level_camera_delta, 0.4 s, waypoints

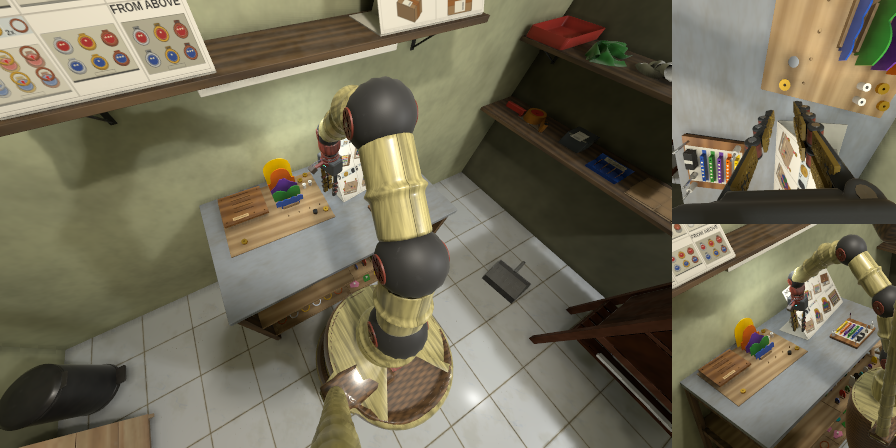R -20 736 640, 1 100 0, -67 0 74, 30. Base. Camera 868, 0 85 53, 100 0 0

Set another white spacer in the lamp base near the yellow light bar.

R401516620500512501500 B500500500
